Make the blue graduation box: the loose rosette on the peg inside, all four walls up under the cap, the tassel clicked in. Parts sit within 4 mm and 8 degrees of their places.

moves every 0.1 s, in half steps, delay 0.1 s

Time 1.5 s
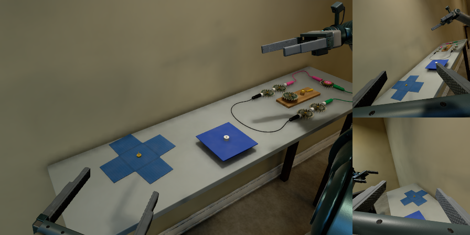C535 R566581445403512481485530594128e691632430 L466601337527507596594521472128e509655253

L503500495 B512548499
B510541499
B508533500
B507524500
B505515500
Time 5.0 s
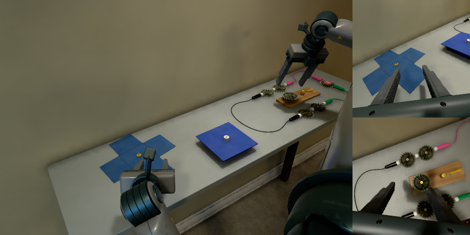C535 R609637496491595531600509503084e683591426 L477646400500546589600500500058e519668288

R533580529504522485500e487514510
R516564512e492512503
R506538501
hold
hold
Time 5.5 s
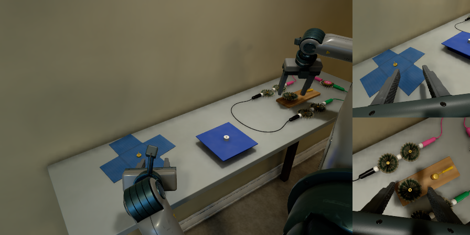C535 R615651502503594533599500490084e681592429 L478647401499547588600500501058e520668289

hold
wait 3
R499494496 L501496496
hold
hold
hold
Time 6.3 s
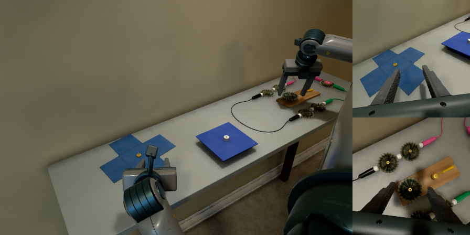C535 R615651501503594533600500490084e681592429 L478647401499547588600500501058e520668289

R497502496502500500497
R495508495
R495514495500500500497
R497514496
R500510498500500500497
